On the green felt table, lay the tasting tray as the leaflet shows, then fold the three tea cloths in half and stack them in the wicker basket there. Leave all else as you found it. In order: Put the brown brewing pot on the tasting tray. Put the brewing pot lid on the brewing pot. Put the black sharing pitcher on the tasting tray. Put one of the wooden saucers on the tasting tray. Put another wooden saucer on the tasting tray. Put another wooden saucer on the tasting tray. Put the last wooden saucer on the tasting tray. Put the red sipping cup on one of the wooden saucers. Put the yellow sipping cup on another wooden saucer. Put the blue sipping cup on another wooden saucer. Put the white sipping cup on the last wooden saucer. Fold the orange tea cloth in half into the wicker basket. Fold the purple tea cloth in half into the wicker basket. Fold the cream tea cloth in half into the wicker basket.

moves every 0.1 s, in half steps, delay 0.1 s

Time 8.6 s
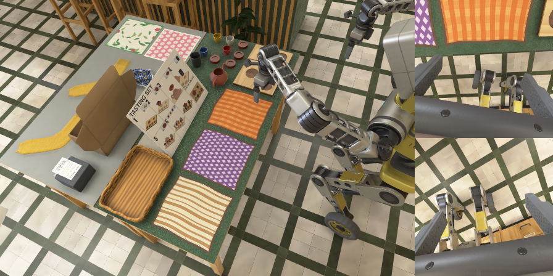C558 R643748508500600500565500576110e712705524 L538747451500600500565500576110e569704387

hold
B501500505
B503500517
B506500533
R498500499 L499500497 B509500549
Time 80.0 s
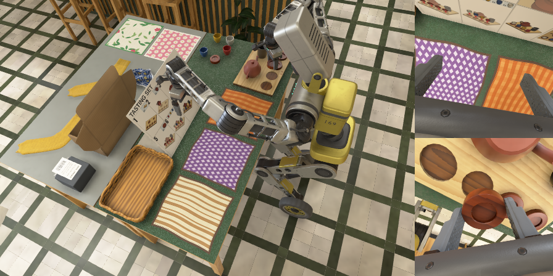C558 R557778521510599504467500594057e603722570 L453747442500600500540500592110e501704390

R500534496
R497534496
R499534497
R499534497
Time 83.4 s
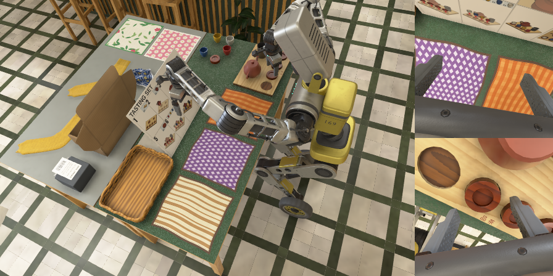C558 R557780520510599504467500594071e601723570 L453747442500600500540500592110e501704390

R497454505e510480494
R495456506
R483462516
R469470524
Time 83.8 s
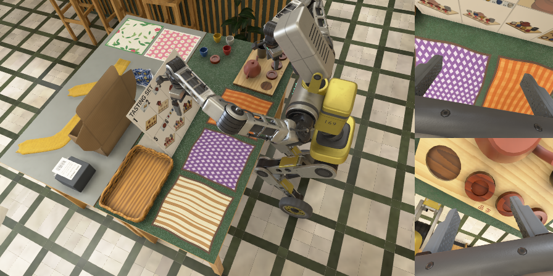C558 R556772521510599504467500594071e602719569 L453747442500600500540500592110e501704390

R463474528
R457476530
R441484535500502504500
R425496540499504506500e469496495
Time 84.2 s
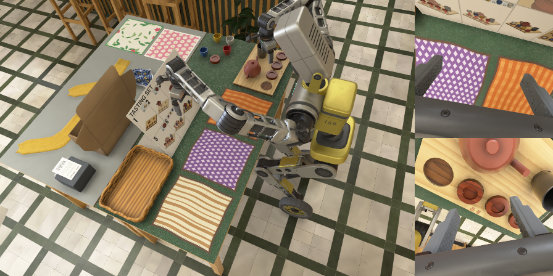C558 R547766528510599503467500594071e599718568 L453747442500600500540500592110e501704390

R415502541498506508500e463494492
R414504543498506508500e462496491
R414504543498506508500e457500491
R414504543498506508500e454500489
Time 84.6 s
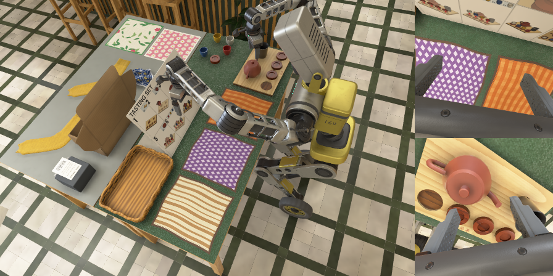C558 R527767538505600501472500596071e590718567 L453747442500600500540500592110e501704389

R415502541498506508500
R416504539500504509500
R424512537
R434522531
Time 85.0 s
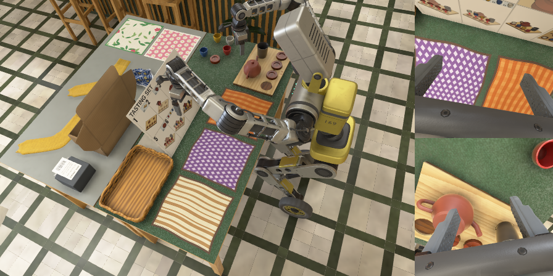C558 R512767545500600500474500597071e580719564 L453747442500600500540500592110e501704389

R440528527
R440528527e453508478
R440526527
R440526527
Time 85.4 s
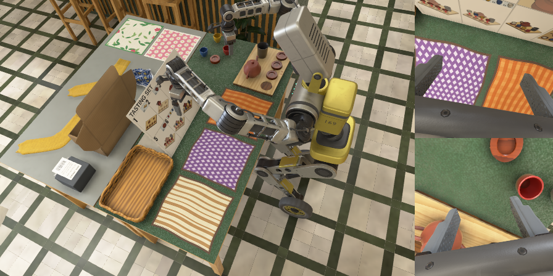C558 R499773551500600500474500597071e569721559 L453747442500600500540500592110e501704389

R440528527
R444526525
R459526517
R477528510
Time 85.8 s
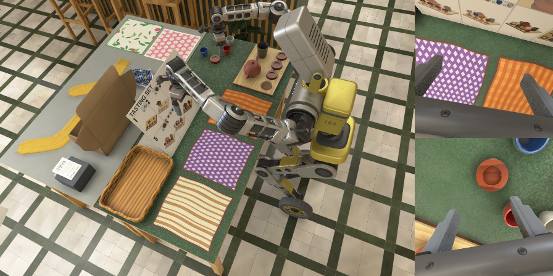C558 R487779557500600500474500597071e558727553 L453747442500600500540500592110e501704389

R485528508
R486526509
R485526508500502500500
R486526506
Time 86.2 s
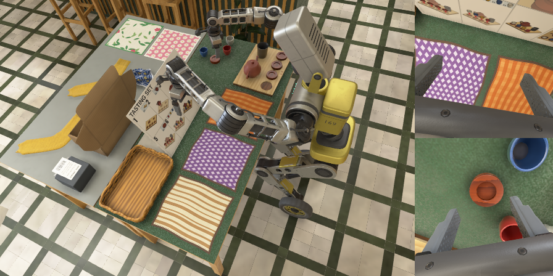C558 R483785559500600500474500597071e555731551 L453747442500600500540500592110e501704390

R492528503
R497530501
R500530500
R500530500e504506502
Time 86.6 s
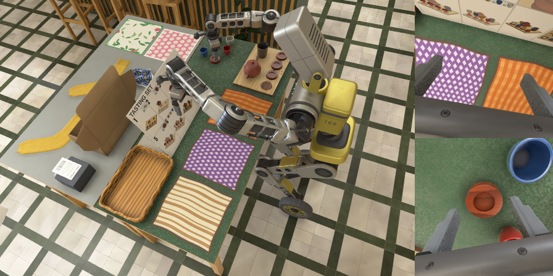C558 R482791559500600500475500597071e554734551 L453747442500600500540500592110e501704390

R500528500
R500526500
R500518500
hold
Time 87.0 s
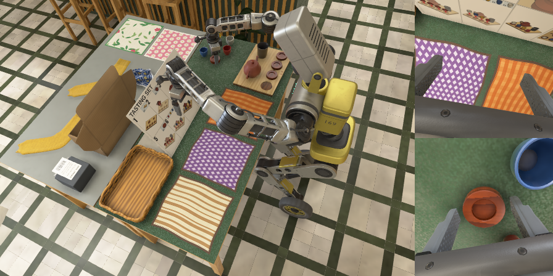C558 R482797559500600500475500597071e553736551 L453747442500600500540500592110e501704389

hold
R500500500500500500496
hold
R500500500500500500496
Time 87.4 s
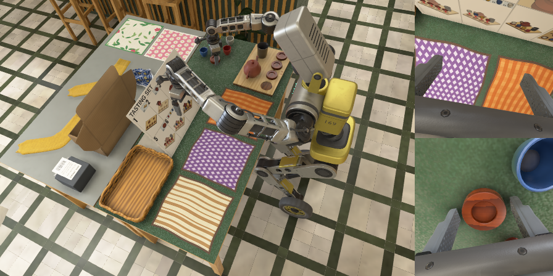C558 R482797559500600500475500597067e553736551 L453747442500600500540500592110e501704389

hold
R500500500500500500496
hold
R500500500500500500496
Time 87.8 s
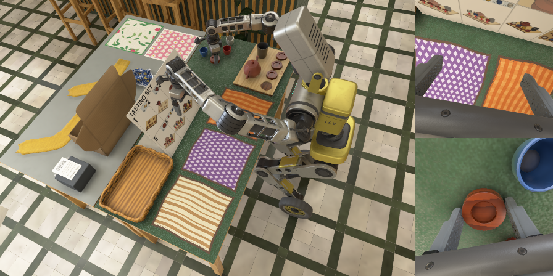C558 R482797559500600500475500597058e553736551 L453747442500600500540500592110e501704389

hold
R500500500500500500496
hold
R500500500500500500496
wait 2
R500480500
R501460498
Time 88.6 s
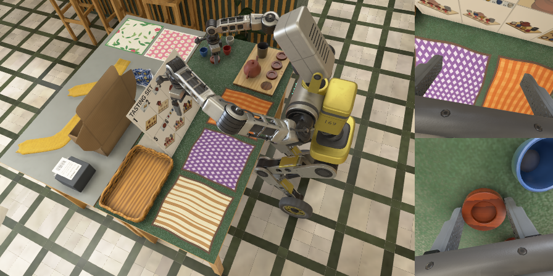C558 R482796559500600500475500597057e553735551 L453747442500600500540500592110e501704389

R510454489
R519460481
R523460478
R524460476
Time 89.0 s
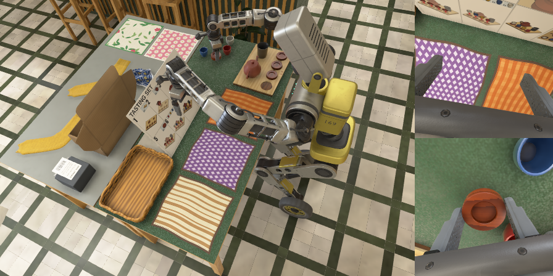C558 R485786556500600501475499597057e557730553 L453747442500600500540500592110e501704389

R524462476e524470510
R525462475
R531466462
R540470449
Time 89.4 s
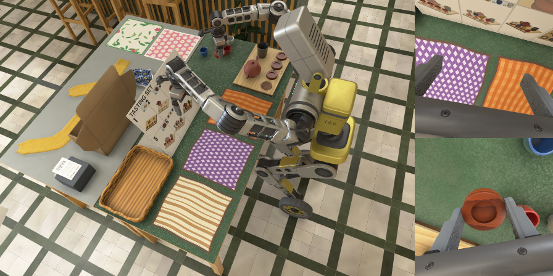C558 R491778550500600500475499597057e563724556 L453747442500600500540500592110e501704390

R544472442
R545472440
R545472440e527474505
R544472442e524470501
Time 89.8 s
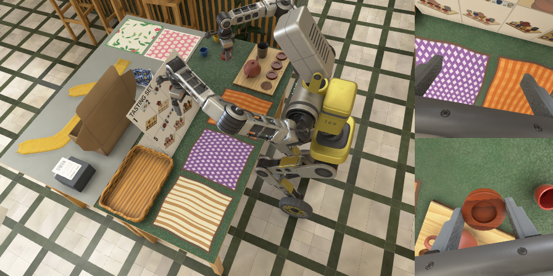C558 R500772537500600501475499597057e569719558 L453747442500600500540500592110e501704390

R544472442
R546474443
R556484446
R565494449
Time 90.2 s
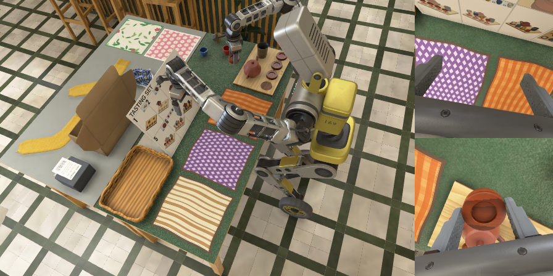C558 R511767525500600501475499597057e574715559 L453747442500600500540500592110e501704390

R574500451e535490511
R574500451e534488509
R574500451e530488507
R574500451e527488505
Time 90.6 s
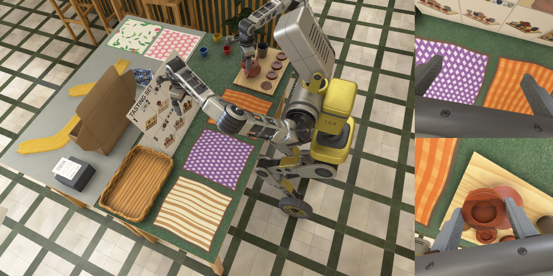C558 R528767513500600500475499597057e581712561 L453747442500600500540500592110e501704390

R574500451e523488503
R572502454e520490501
R558518467e515498506
R543536482e510506507
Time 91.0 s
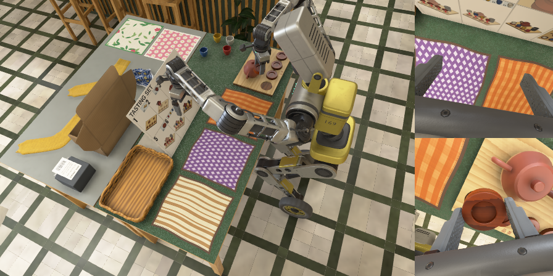C558 R541769505499600501475499597057e586710562 L453747442500600500540500592110e501704390

R537544490
R534544491
R523540494
R510536498
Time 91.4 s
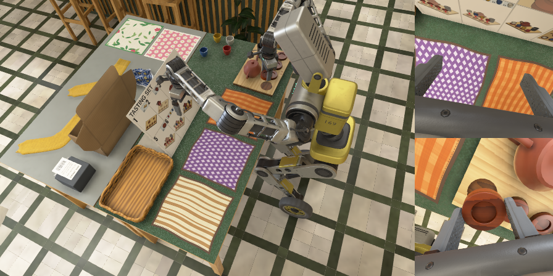C558 R548778503500600500475500597057e586713563 L453747442500600500540500592110e501704389

R502534501
R500534500
R501534498
R501534498
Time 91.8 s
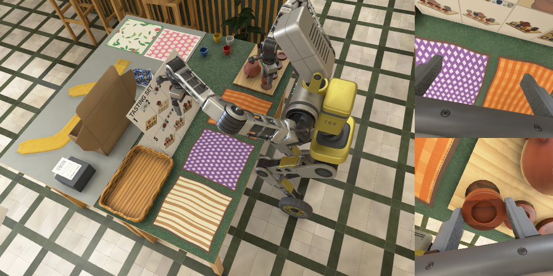C558 R548785503500600500475500597057e584716564 L453747442500600500540500592110e501704389

R501534498
R500530500e491506500
R500518500
R500506500
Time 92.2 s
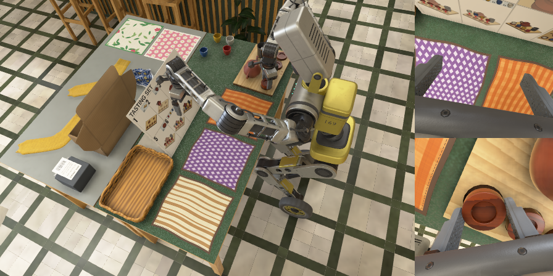C558 R548791503500600500475500597057e582718564 L453747442500600500540500592110e501704389

hold
hold
R500502500
R499506497
R499508497
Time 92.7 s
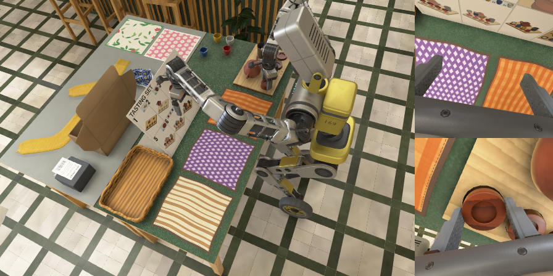C558 R548793503500600500475500597057e581718564 L453747442500600500540500592110e501704390

R498510499
R500510500
R500508500
R500504500
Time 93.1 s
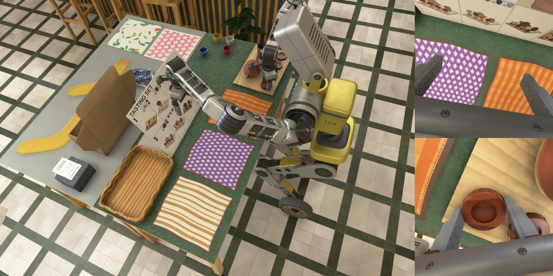C558 R548794503500600500475500597057e580719564 L453747442500600500540500592110e501704390

R500502500
hold
hold
R500502500500500500514
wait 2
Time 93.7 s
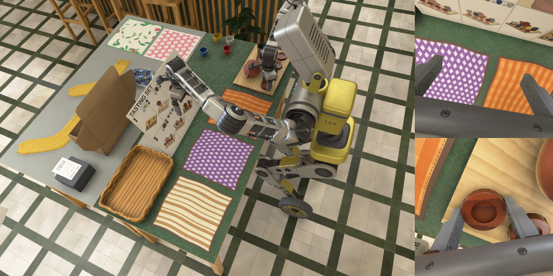C558 R548795503500600500475500597071e580719564 L453747442500600500540500592110e501704390

hold
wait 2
R500484500
R500470500
R500464500
